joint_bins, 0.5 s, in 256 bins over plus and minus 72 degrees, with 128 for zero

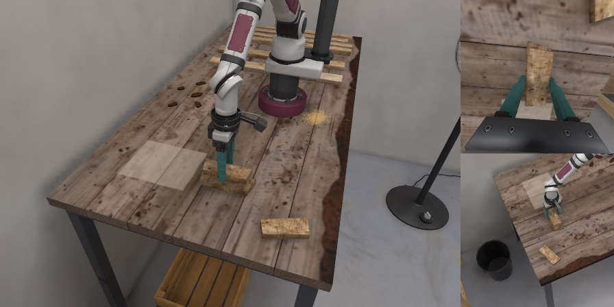R joints 6 46 90 -13 51 70, 450 -50 53, 1 0 -100, 100 1 1, 48. Camera 1047 169 624, -73 -26 -63, -33 94 0

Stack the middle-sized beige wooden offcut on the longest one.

128 133 128 129 123 129 107
